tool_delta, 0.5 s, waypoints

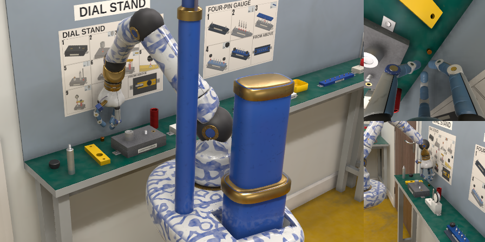R -240 825 1750, -12 98 14, -62 -19 76, 20, tips 0 -17 146, 16 9 147, -16 9 146. Base. Camera 895, 1 42 91, 100 -2 0

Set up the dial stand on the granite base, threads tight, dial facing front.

R522501520499500500501t500499500i500500500m500500500
